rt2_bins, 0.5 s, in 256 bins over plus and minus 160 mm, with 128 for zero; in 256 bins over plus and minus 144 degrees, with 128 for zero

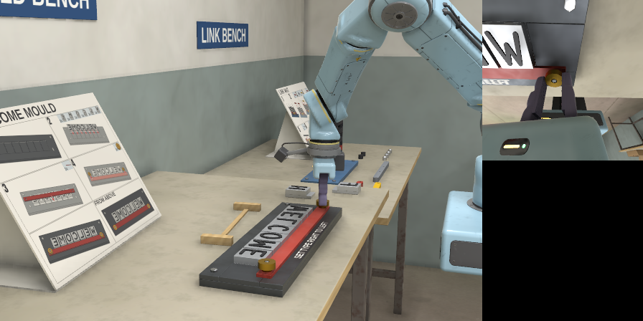R 433 69 48, 1 0 -100, 24 -97 0, 25. Camera 148 1358 383, 34 -92 -19, -94 -34 0

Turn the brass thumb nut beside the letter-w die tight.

0 124 128 128 128 128 110 197
